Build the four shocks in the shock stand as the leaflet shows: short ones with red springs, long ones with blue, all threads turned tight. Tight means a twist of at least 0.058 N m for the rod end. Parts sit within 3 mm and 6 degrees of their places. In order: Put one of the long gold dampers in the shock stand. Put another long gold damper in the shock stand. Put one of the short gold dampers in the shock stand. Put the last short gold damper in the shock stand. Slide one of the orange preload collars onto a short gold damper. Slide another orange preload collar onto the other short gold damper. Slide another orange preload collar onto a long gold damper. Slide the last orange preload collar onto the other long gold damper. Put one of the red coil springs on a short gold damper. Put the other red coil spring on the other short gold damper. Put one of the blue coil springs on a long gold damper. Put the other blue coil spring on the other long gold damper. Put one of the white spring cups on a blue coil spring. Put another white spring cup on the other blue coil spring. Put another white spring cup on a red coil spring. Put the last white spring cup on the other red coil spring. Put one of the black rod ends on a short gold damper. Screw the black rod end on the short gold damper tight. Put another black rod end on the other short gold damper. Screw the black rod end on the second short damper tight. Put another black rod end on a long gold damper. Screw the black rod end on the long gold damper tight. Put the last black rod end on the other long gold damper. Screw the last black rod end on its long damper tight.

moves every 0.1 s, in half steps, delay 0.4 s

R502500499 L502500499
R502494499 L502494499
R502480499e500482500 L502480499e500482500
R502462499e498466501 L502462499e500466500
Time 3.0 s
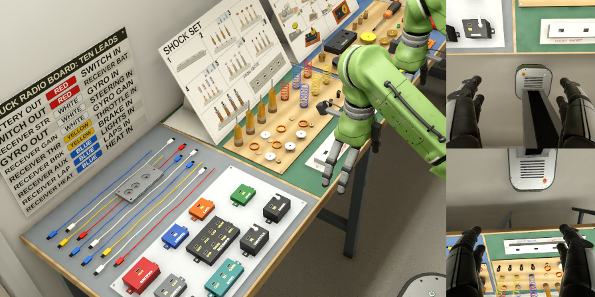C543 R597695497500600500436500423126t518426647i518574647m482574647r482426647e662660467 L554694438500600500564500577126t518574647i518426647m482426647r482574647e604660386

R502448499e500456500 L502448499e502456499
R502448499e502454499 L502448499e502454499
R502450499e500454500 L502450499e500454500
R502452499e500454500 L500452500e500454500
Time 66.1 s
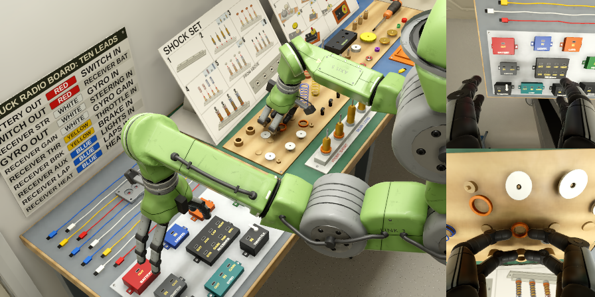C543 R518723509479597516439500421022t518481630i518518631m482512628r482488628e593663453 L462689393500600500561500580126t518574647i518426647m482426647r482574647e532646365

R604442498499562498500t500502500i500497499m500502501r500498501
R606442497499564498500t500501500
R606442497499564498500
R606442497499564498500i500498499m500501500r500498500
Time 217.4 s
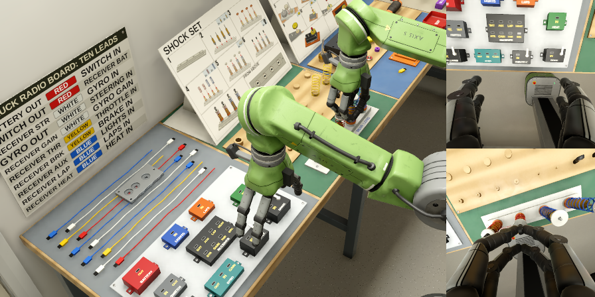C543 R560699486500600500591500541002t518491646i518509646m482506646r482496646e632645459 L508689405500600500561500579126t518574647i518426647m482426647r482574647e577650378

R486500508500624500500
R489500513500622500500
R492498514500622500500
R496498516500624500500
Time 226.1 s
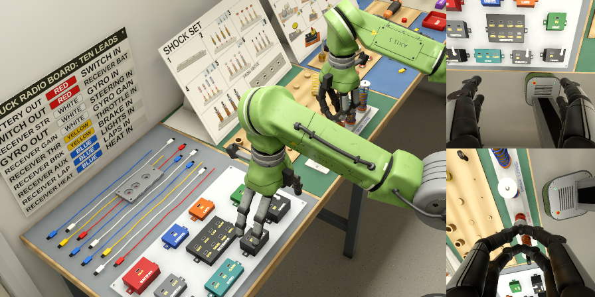C543 R554699488500600500545500411001t518492646i518509647m482505645r482496645e625653461 L508689405500600500561500579126t518574647i518426647m482426647r482574647e577650378

R512500516500622500500
R514500515500622500500
R516500511500622500500
R519500507500622500500
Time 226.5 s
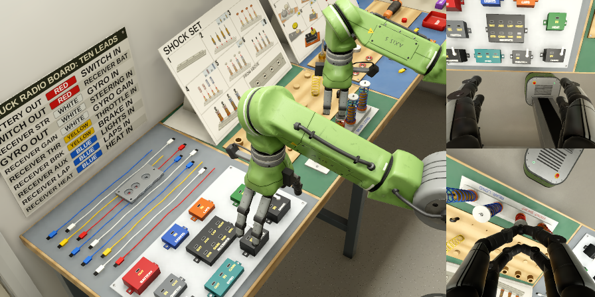C543 R554699492500600500461500408001t518492646i518509647m482505645r482496645e624656463 L508689405500600500561500579126t518574647i518426647m482426647r482574647e577650378

R521500504500624500500
R523500500500624500500
R520500495500624500500
R518500491500624500500
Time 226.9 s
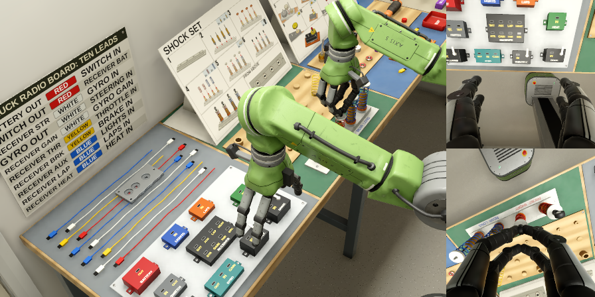C543 R557699494500600500405500470001t518492646i518509647m482505645r482496645e624658464 L508689405500600500561500579126t518574647i518426647m482426647r482574647e577650378

R516500488500624500500
R515500486500620500500
R512500486500606500500
R508500486500588500500
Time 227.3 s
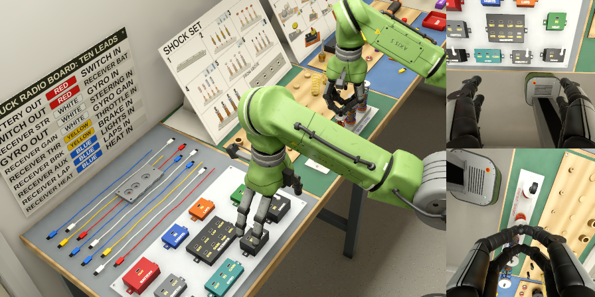C543 R560699494500600500416500555001t518492646i518509647m482505645r482496645e627662463 L509689405500600500561500579126t518574647i518426647m482426647r482574647e577650378

R505500492500552500500
R502500496500520500500
hold
R503500501500500500500
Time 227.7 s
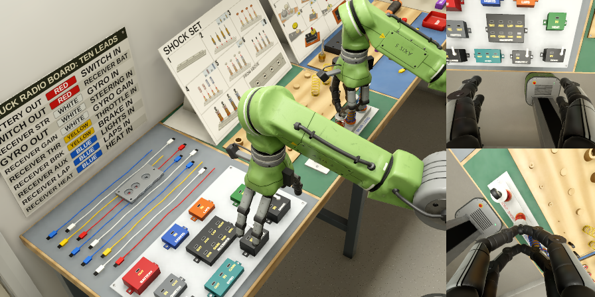C543 R563699491500600500477500597001t518492646i518509647m482505645r482496645e629665462 L508689405500600500561500579126t518574647i518426647m482426647r482574647e577650378

hold
Rt501517491i500475486m500478487r500522487
Rt500506497i500491496m500492496r500508496
Rt500499500i500501500m500501500r500499500
Ri500501500m500501500r500499500
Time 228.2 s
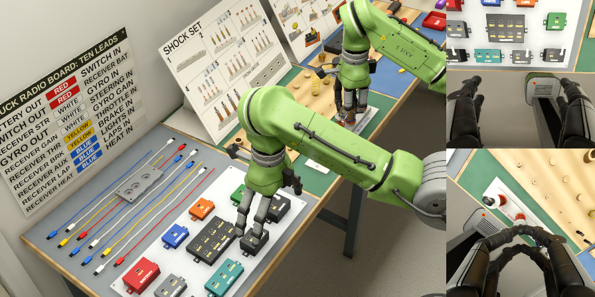C543 R563699491500600500486500599001t518492646i518509647m482505645r482496645e629665462 L508689405500600500561500579126t518574647i518426647m482426647r482574647e577650378

R503500501500494500500t500499500i500501500m500501500r500499500
R500500504500464500500t500498500i500502500m500502500r500498500
R499500510500430500500t500494500i500505500m500505500r500494500
R496500512500400500500t500490499i500510499m500509500r500490500
R492498514500384500500t500492500m500509501r500490501
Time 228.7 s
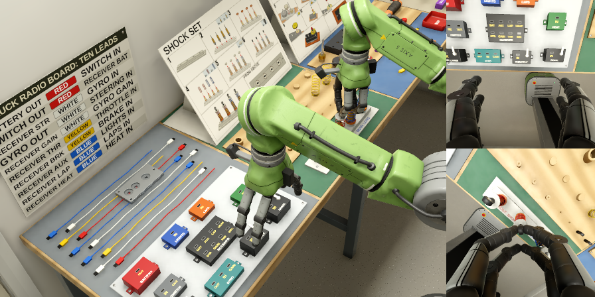C543 R563699491500600500486500599005t518490647i518511647m482508646r482493646e629665462 L508689405500600500561500579126t518574647i518426647m482426647r482574647e577650378

R489498513500378500500t500497500i500504500
R487496510500378500500
R484498505501376502500i500498501
R484498500501378502500m500501500r500499500
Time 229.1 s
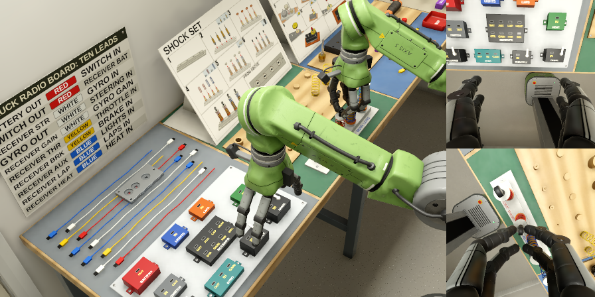C543 R562700493500600500437500578019t518483646i518517646m482513646r482487646e628663463 L508689405500600500561500579126t518574647i518426647m482426647r482574647e577650378

R484498496500378500500i500499500
R484498493500376500500
R487498489501378502500
R490498487501378502500
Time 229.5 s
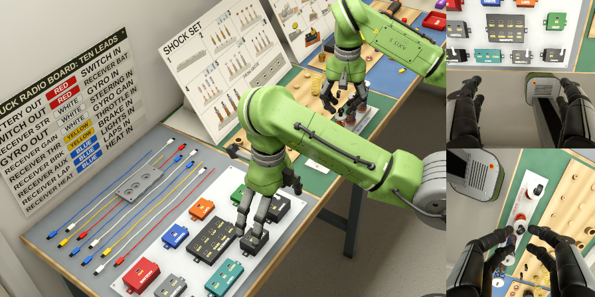C543 R558700495500600500400500502022t518481647i518519647m482518647r482482647e625660464 L508689405500600500561500579126t518574647i518426647m482426647r482574647e577650378

R494498483500378500500
R496498482500378500500
R500500481500376500500
R503498482501376502500
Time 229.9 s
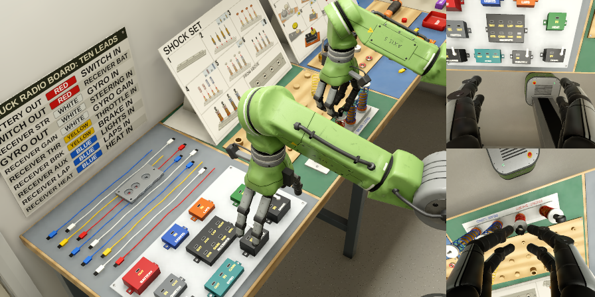C543 R555700493500600500434500425021t518481647i518519647m482518647r482481647e623657464 L508689405500600500561500579126t518574647i518426647m482426647r482574647e577650378

R510500482500378500500
R513498483500378500500
R515498486500376500500
R517498490500378500500
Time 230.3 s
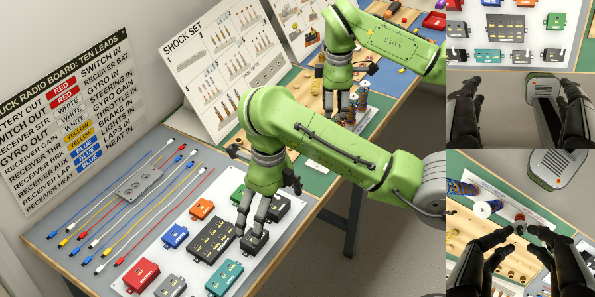C543 R554700490500600500515500401021t518481647i518519647m482518647r482481647e624655462 L508689405500600500561500579126t518574647i518426647m482426647r482574647e577650378

R519498493500378500500
R521500496500378500500
R522500501500376500500
R521498504500376500500
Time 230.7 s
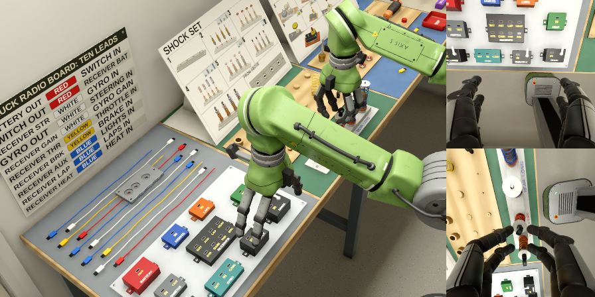C543 R556699486500600500585500448021t518481647i518519647m482518647r482481647e627653460 L508689405500600500561500579126t518574647i518426647m482426647r482574647e577650378

R519498507500376500500
R516500511500378500500
R514500515500378500500
R510498517500380500500
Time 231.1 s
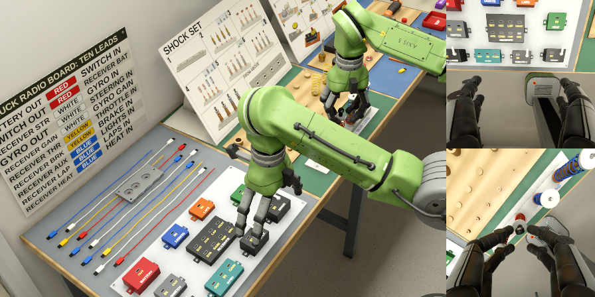C543 R560700486500600500595500532021t518481647i518519647m482518647r482481647e631650459 L508689405500600500561500579126t518574647i518426647m482426647r482574647e577650378

R508498516500392500500
R504498514500410500500
R502500508500446500500
hold
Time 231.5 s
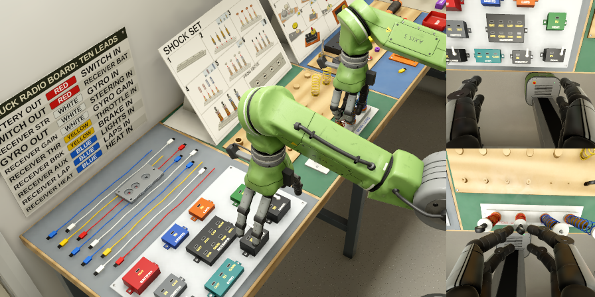C543 R562700489500600500537500593021t518481647i518519647m482518647r482481647e633647459 L508689405500600500561500579126t518574647i518426647m482426647r482574647e577650378

hold
hold
Rt500505500i500495500m500495500r500506500
hold
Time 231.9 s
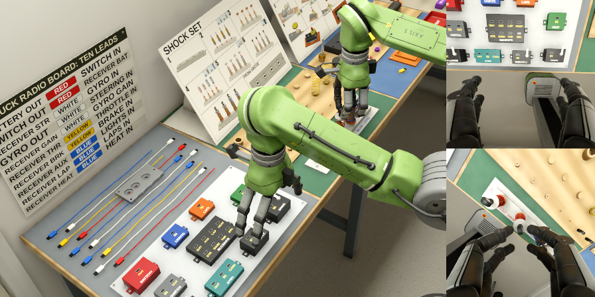C543 R563700491500600500485500599021t518481647i518519647m482518647r482481647e633645460 L508689405500600500561500579126t518574647i518426647m482426647r482574647e577650378

Rt500505500i500495500m500495500r500506500
Rt500505500i500495500m500495500r500506500
Rt500505500i500495500m500495500r500506500
Rt500505500i500495500m500495500r500506500
Rt501500500i500499500m500494500r500506500
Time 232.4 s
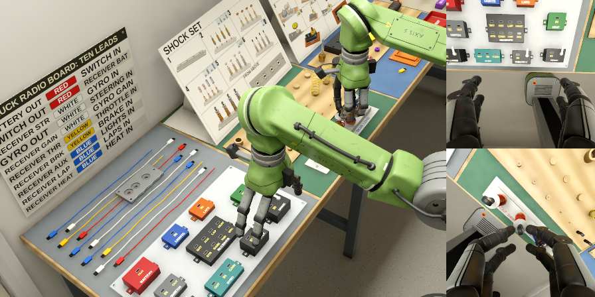C543 R563700491500600500486500599013t518486647i518515647m482515647r482486647e633645460 L508689405500600500561500579126t518574647i518426647m482426647r482574647e577650378

R503498498500506500500m500494500e502484499 Le498502501
R503500493500534500500t500506497i500491496m500494497r500507496
R500500488500568500500t500515493i500479490m500483490r500518489
R498500485501598502500t500522488i500469482m500473482r500528481
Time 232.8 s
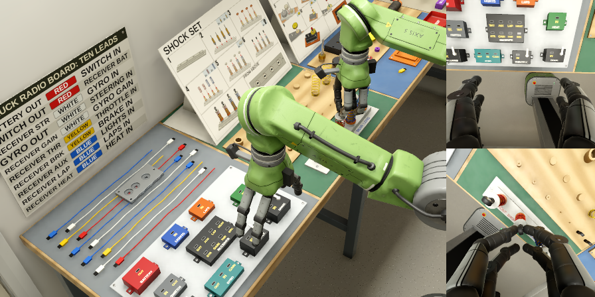C543 R563699491500600500486500599005t518490647i518511647m482509647r482492647e633645460 L508689405500600500561500579126t518574647i518426647m482426647r482574647e577650378

R497498483501614502500t500523488i500468481m500471481r500529481
R492498484500622500500t500522488
R489498486500624500500m500472482
R487498489500624500500
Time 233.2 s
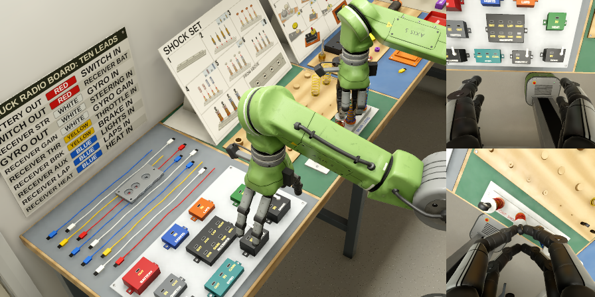C543 R562700489500600500518500598002t519491646i518509646m482506646r482495646e633645459 L508689405500600500561500579126t518574647i518426647m482426647r482574647e577650378

R486500492498624501500
R485498498498622501500
R484498500500622500500
R485498507500624500500
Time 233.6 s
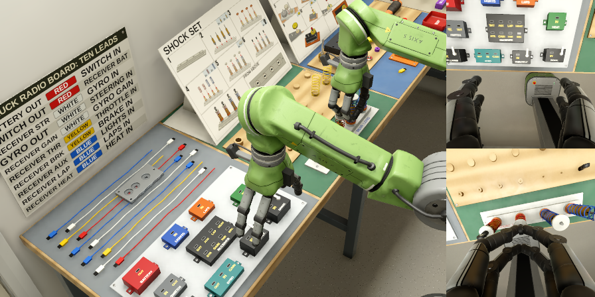C543 R560700486500600501586500551001t519492646i518509646m482506645r482496645e631649459 L508689405500600500561500579126t518574647i518426647m482426647r482574647e577650378

R486498508501624502500
R488498512501622502500
R492498514500622500500
R497498518500622500500
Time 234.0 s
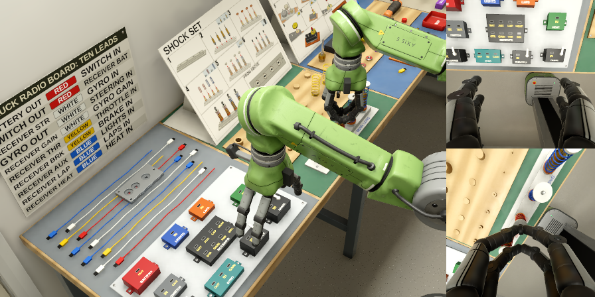C543 R557700486500600500594500467001t519492646i518509646m482506645r482496645e627651460 L508689405500600500561500579126t518574647i518426647m482426647r482574647e577650378

R500498519500624500500
R501498518500624500500
R506498517500624500500
R512498516501622502500
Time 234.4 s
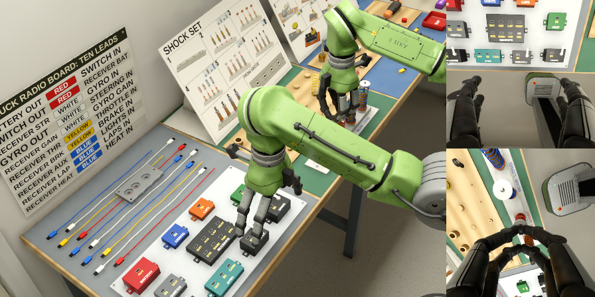C543 R554700489500600500535500407001t519492646i518509646m482506645r482496645e624653462 L508689405500600500561500579126t518574647i518426647m482426647r482574647e577650378

R516498514501622502500
R518498510500622500500
R519498507498622501500
R519500505498624501500
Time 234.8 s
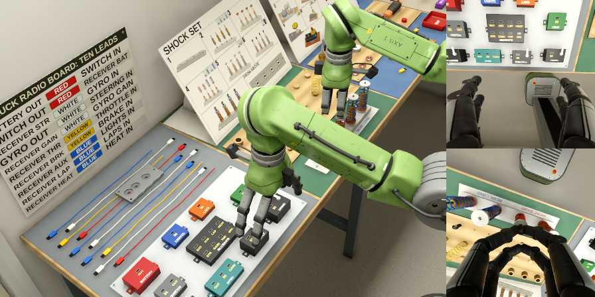C543 R554700492500600500451500413001t519492646i518509646m482506645r482496645e624656463 L508689405500600500561500579126t518574647i518426647m482426647r482574647e577650378

R522500501500622500500
R520498495500622500500
R518498491500622500500
R516498488500624500500
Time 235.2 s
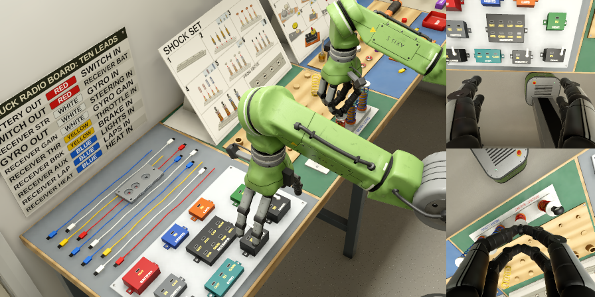C543 R557699495499600500402499481001t519492646i518509646m482506645r482496645e626659464 L508689405500600500561500579126t518574647i518426647m482426647r482574647e577650378

R515498486500620500500
R512498486500608500500
R508498486498588501500
R504498491498552501500
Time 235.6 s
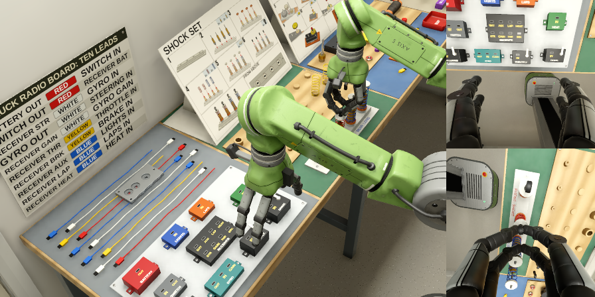C543 R561700494500600500423499563001t519492646i518509646m482506645r482496645e628662463 L508689405500600500561500579126t518574647i518426647m482426647r482574647e577650378

R502498496500520500500
hold
hold
R503498501t500516492i500475487m500478488r500522487
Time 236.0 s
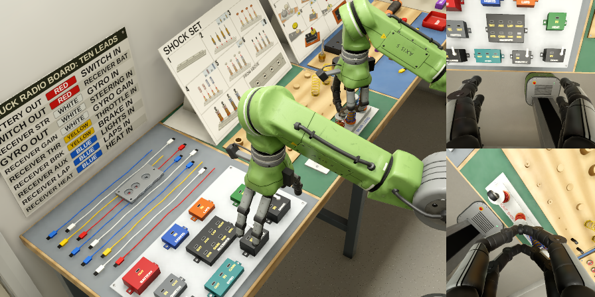C543 R563700491499600500482500598001t519492646i518509646m482506645r482496645e629664462 L508689405500600500561500579126t518574647i518426647m482426647r482574647e577650378

Rt500506498i500491497m500492497r500508497
Rt500499500i500501500m500501500r500499500
R503500501500494500500t500499500i500501500r500499500
R500500504500466500500t500499499i500501499m500501499r500499499
R499498510500430500500t500498499i500502499m500502499r500498499
R497498514500402500500t500494500i500505500m500506500r500493500
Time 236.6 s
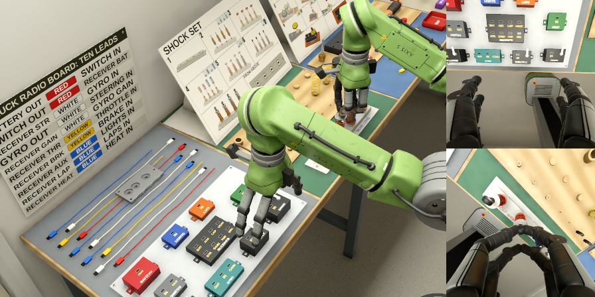C543 R563699491500600500486499599003t519491646i518510647m482506646r482495646e629664462 L508689405500600500561500579126t518574647i518426647m482426647r482574647e577650378

R492498514500386500500t500491500i500508500m500509501r500489501
R488498512500378500500t500494500i500506500m500508501
R486498508500376500500t500497500m500506501
R484498505500376500500r500497500
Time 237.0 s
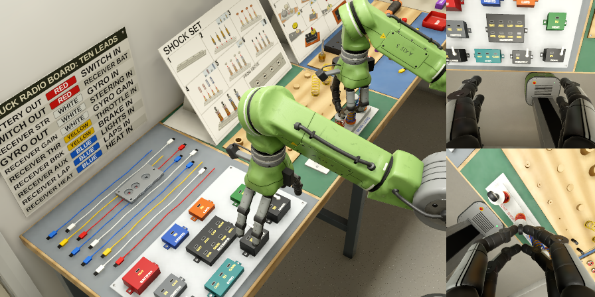C543 R562699492500600500455500589007t519489646i518512646m482509645r482493645e628663462 L508689405500600500561500579126t518574647i518426647m482426647r482574647e577650378

R484498500500378500500
R485498498501378502500r500499500
R486500492501378502500
R488500488500378500500
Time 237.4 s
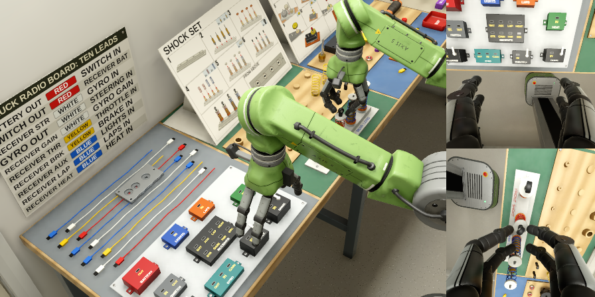C543 R559700495500600500403500524021t519481646i518519646m482517646r482483646e626660464 L508689405500600500561500579126t518574647i518426647m482426647r482574647e577650378

R489498486500376500500
R492496484500376500500
R496498482500378500500
R500500481500378500500
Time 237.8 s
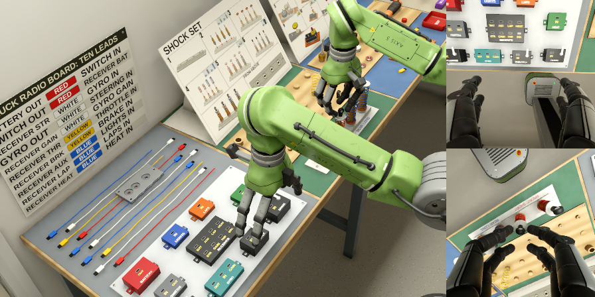C543 R555700494500600500419500441021t519481646i518519646m482518647r482482646e624657464 L508689405500600500561500579126t518574647i518426647m482426647r482574647e577650378

R503498482501378502500
R508498483501378502500
R513498483500376500500
R518500487500376500500
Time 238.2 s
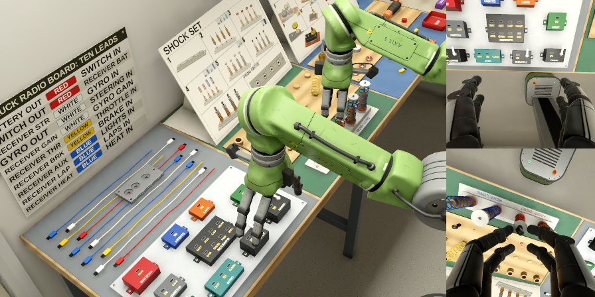C543 R554700490500600500493500400021t519481646i518519646m482518647r482482646e624655462 L508689405500600500561500579126t518574647i518426647m482426647r482574647e577650378

R517498490500376500500
R519498493500378500500
R520498497500378500500
R522500501500376500500
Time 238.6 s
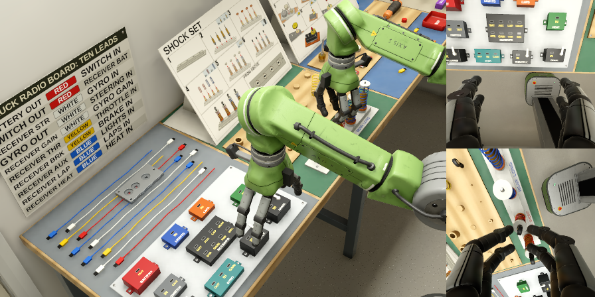C543 R555699487500600500572500430021t519481646i518519646m482518647r482482646e627653460 L508689405500600500561500579126t518574647i518426647m482426647r482574647e577650378

R521500504500378500500
R519500507500378500500
R516498511500378500500
R514498515500378500500
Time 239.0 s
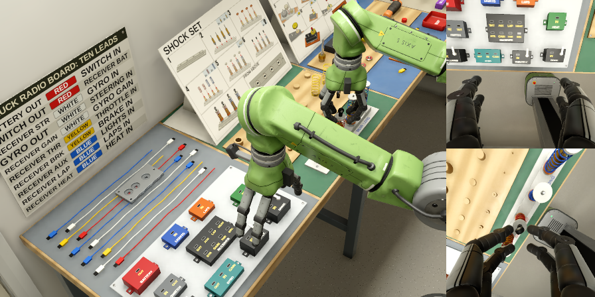C543 R559699486500600500599500510021t519481646i518519646m482518647r482482646e630651459 L508689405500600500561500579126t518574647i518426647m482426647r482574647e577650378

R510498517500378500500
R507500515500392500500
R503498512501410502500
R502498508501446502500
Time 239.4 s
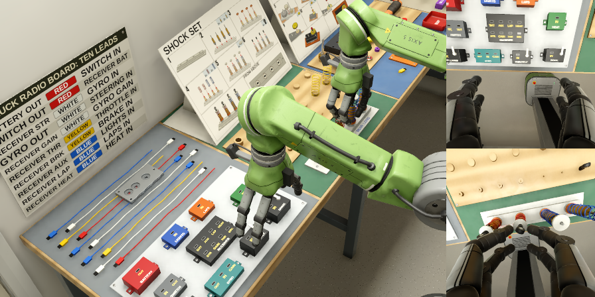C543 R562699488500600500557500582021t519481646i518519646m482518647r482482646e633648459 L508689405500600500561500579126t518574647i518426647m482426647r482574647e577650378

hold
hold
hold
Rt500504500i500496500m500495500r500504500
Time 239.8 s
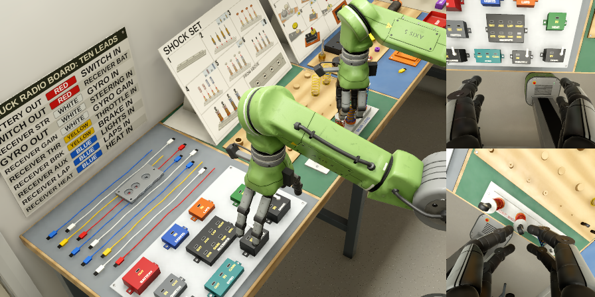C543 R562699491500600500489500599021t519481646i518519646m482518647r482482646e633645460 L508689405500600500561500579126t518574647i518426647m482426647r482574647e577650378

hold
Ri500496500m500495500r500504500
Rt500504500i500496500m500495500r500505500
Ri500496500m500495500
Rt500504500i500496500m500495500r500505500
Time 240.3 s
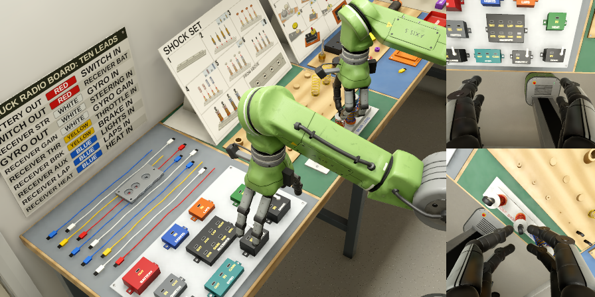C543 R563699491499600500486500599018t519483646i518517646m482516647r482483646e633645460 L508689405500600500561500579126t518574647i518426647m482426647r482574647e577650378

Rt500504501i500496500m500495500r500505500
Rt500504501i500496500m500495500r500505500
Rt500502500i500501500m500495500r500505500
R503500498500506500500t500504498i500494498m500494498r500505498
